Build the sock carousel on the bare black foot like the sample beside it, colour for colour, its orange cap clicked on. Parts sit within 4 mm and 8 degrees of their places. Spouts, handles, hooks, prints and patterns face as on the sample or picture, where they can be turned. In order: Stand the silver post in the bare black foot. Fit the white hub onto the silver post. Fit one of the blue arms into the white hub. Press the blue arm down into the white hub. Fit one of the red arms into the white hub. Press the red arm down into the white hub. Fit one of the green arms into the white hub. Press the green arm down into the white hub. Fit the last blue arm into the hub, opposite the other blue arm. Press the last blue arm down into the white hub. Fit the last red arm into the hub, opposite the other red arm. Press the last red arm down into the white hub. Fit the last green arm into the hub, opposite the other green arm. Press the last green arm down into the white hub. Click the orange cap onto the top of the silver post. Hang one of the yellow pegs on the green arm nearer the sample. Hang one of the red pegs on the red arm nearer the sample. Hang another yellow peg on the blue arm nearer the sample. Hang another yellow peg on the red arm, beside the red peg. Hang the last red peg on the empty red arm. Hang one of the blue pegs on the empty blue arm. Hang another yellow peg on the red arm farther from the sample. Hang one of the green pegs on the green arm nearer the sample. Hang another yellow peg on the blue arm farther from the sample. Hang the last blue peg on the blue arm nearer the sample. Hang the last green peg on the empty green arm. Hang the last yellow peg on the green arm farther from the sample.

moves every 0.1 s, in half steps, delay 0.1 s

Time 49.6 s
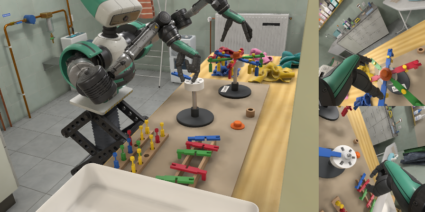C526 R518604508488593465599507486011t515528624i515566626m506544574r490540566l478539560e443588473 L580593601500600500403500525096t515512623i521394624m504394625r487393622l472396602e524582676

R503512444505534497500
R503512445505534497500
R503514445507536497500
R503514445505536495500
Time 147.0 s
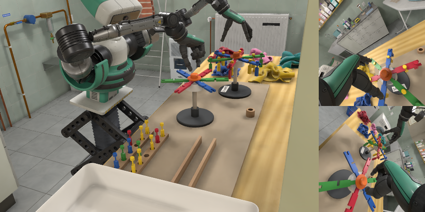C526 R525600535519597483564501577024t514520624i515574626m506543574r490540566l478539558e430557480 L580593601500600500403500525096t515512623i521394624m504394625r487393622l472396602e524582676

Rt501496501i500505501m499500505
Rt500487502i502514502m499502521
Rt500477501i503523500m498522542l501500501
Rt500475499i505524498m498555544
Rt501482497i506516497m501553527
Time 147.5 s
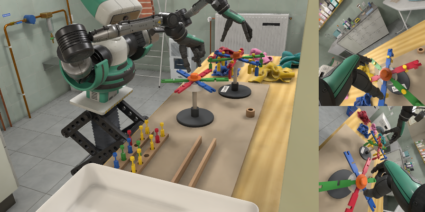C526 R525600535519597483564501577057t514501626i518594627m505554609r490540566l479539559e430557480 L580593601500600500403500525096t515512623i521394624m504394625r487393622l472396602e524582676

Ri505508498m502536508l500500501
Rm502517500
hold
R500498500t500502501i501494501m500497499
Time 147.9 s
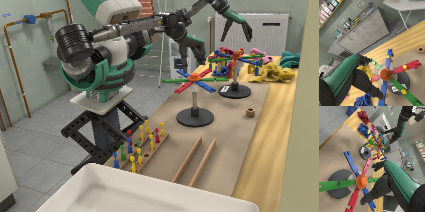C526 R525600535519597483564501577096t515488623i523605624m506604626r490540566l479539560e430557480 L580593601500600500403500525096t515512623i521394624m504394625r487393622l472396602e524582676

R497484495502502500500t500508501i500488501m500489499
R488470487502504502500t500512501i500486501m500489500
R470468467503506505500t500513501i500488500m500488500
R451474449505508505500i500489500m500488500
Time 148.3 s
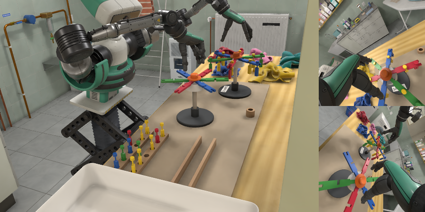C526 R523596533517597483566501575081t515497624i523592626m506594625r490540566l479539560e427557479 L580594601500600500403500525096t515512623i521394624m504394625r487393622l472396602e524582676

R436492432507508506500i500489500m500488500
R430508423507510507500t500502498i500488500m500488500
R430522423507510507500t500507499i500488500m500488500
R433532427507510507500t500510500i500488500m500488500
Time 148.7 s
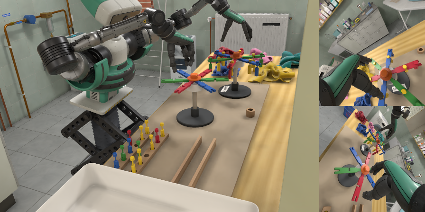C526 R509596519512598487571500570057t516505625i524577626m506578625r490540566l479539560e411569472 L580593601500600500403500525096t515512623i521394624m504394625r487393622l472396602e524582676

R435544430509510508500t499511500m500489500
R437554430509510508500t500511500i500494500m500495500
R444566436507510507500t500511500m500496500
R452576445507510507500t500511500
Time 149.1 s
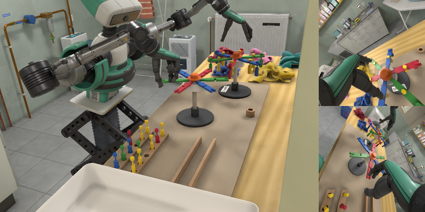C526 R495606504507599493576499565033t515519625i524566626m506567625r490540566l479539560e396586470 L580593601500600500403500525096t515512623i521394624m504394625r487393622l472396602e524582676

R467586463507510507500t500502499i500497499m500497499
R480592478507510507500t500506499i500496499m500496499r500500497l500501498
R497584495507508506500t500501500i501500500m501500500r499500500l501500500
R509570508505506503500t500505500i500499500m500499500
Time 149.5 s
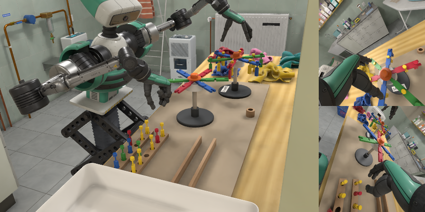C526 R489625497502600498581499559021t515526624i524562625m506563625r490540564l479539559e389595471 L580593601500600500403500525096t515512623i521394624m504394625r487393622l472396602e524582676

R510550510502504502500t500500501i500502501m500502501r500500502l500500501
R507532507t500501500
R504514503
hold
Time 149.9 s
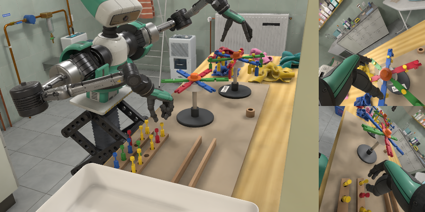C526 R490635499501600500582500557021t515528624i524564626m506564625r490540566l479539560e389596471 L580593601500600500403500525096t515512623i521394624m504394625r487393622l472396602e524582676

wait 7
R500498502
hold
hold
hold
R500510500502502502500
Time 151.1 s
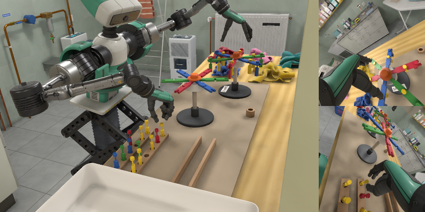C526 R490634499501600500582499557021t515528624i524565626m506564626r490540566l479539560e389596471 L580593601500600500403500525096t515512623i521394624m504394625r487393622l472396602e524582676

R500522502503502505500
R500524502
R502518500
R500510500
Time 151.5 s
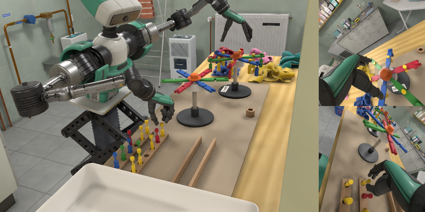C526 R490638499499600501583500556021t515528624i524565626m506564626r490540566l479539560e390596471 L580593601500600500403500525096t515512623i521394624m504394625r487393622l472396602e524582676

hold
hold
hold
Rt500505500i500493500m500494500
hold
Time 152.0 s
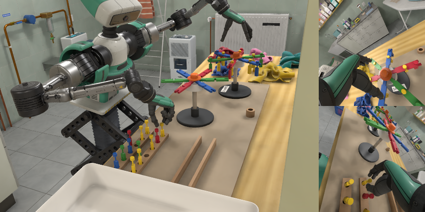C526 R490639499499600501583500556021t515529624i524564626m506564626r490540566l479539560e390596471 L580593601500600500403500525096t515512623i521394624m504394625r487393622l472396602e524582676

Ri500494499m500494499
Rt500504500
Rt500502500m500499500
Rt500503499i499497500m500498500r500500499l500500499
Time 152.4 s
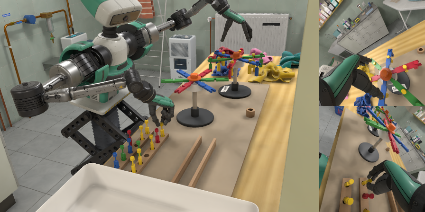C526 R490639499499600501583500556009t516534624i524557625m506558625r490540566l479539560e390596471 L580593601500600500403500525096t515512623i521394624m504394625r487393622l472396602e524582676

Rm500498499r500500497l500500497
Rt500503499i500496499m500497499
Ri500497499r500500497l501500497
Rt500504499r500501498l501501498
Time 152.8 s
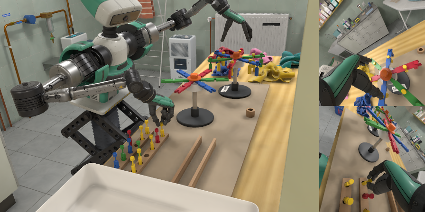C526 R490639499499600501583500556007t515534624i524555625m506557625r490540563l478539557e390596471 L580593601500600500403500525096t515512623i521394624m504394625r487393622l472396602e524582676

Rr500501498
R500492500
R500478500
R500466500
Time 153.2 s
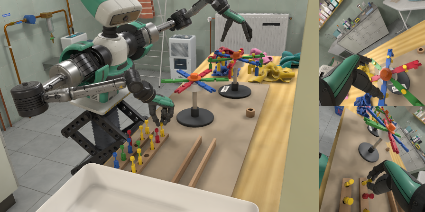C526 R491638499499600501583500556007t515534624i524555625m506557625r490541561l479540555e390595471 L580593601500600500403500525096t515512623i521394624m504394625r487393622l472396602e524582676

R498462498
R503458495
R515448487500502500500
R530438484500506500500
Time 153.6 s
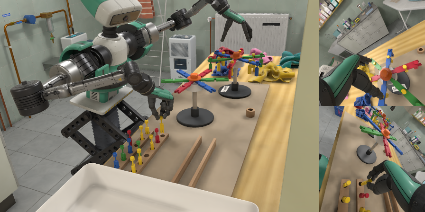C526 R491629498499600501583500556007t515534624i524555625m506557625r490541561l479540555e392593470 L580593601500600500403500525096t515512623i521394624m504394625r487393622l472396602e524582676

R546426483500506500500
R558418487500506500500e560442494
R564416495500508500500e564436499
R565418501500508500500e564436505
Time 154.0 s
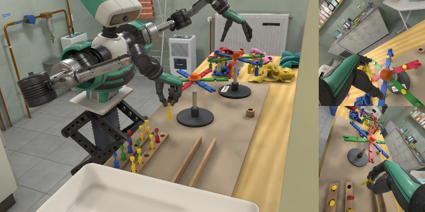C526 R502613494499600501585500552007t515534624i524555625m506557625r490541561l479540555e404581469 L580593601500600500403500525096t515512623i521394624m504394625r487393622l472396602e524582676

R565420509500508500500e563438511
R568422516500508498500
R569426522500508498500
R569432530498508500500
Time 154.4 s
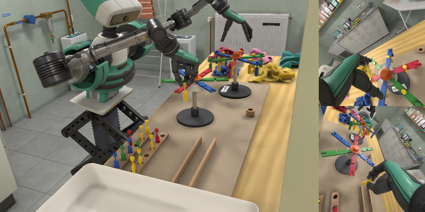C526 R517596497499600502588500547007t515534624i524555625m506557625r490541561l479540555e419569472 L580593601500600500403500525096t515512623i521394624m504394625r487393622l472396602e524582676

R569436541498508500500
R569448553500506498500e568452538
R569462563500506498500e565458542
R562486568500508498500e558470538
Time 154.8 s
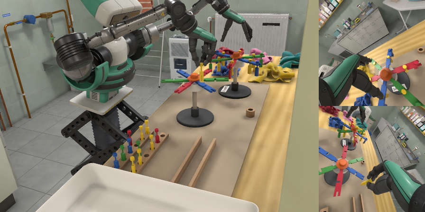C526 R532584506498600501591501542007t515534624i524555625m506557625r490541561l479540555e435558480 L580593601500600500403500525096t515512623i521394624m504394625r487393622l472396602e524582676

R550518567500508500500e545484530
R537548559498508500500e529496516
R527574546498506498500e517504506
R516588532500506498500
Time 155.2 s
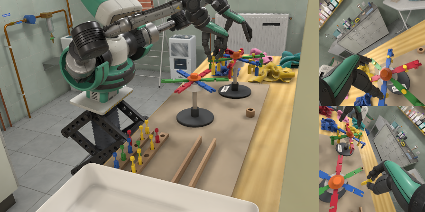C526 R542590520498600501593501537007t515534624i524555625m506557625r490541561l479540555e443557485 L580593601500600500403500525096t515512623i521394624m504394625r487393622l472396602e524582676

R507588518500506498500
R503570507500506498500
R500548502
R498528502
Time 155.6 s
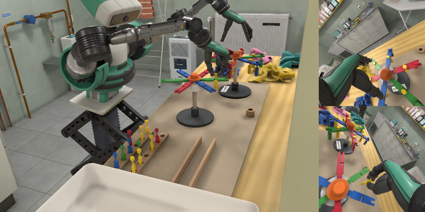C526 R544607523499600501594501533007t515534624i524555625m506557625r490541561l479540555e443560483 L580594601500600500403500525096t515512623i521394624m504394625r487393622l472396602e524582676

hold
R500502500
hold
hold
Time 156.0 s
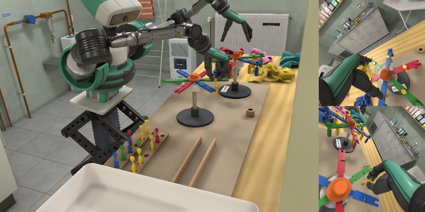C526 R544609524499600501594500533007t515534624i524555625m506557625r490541561l479540555e443561482 L580593601500600500403500525096t515512623i521394624m504394625r487393622l472396602e524582676

hold
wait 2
R501498515502500502500e506490509
R503496527
R504498531500500502500
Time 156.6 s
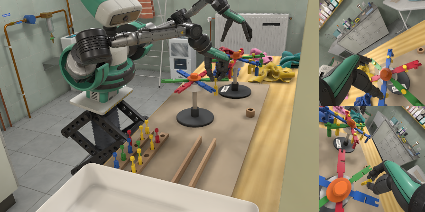C526 R544609525498600502594501533007t515534624i524555625m506557625r490541561l479540555e445559484 L580593600500600500403500525096t515512623i521394624m504394625r487393622l472396602e524582676

R502500529
R503500525
R502500519502500500500
R501504515
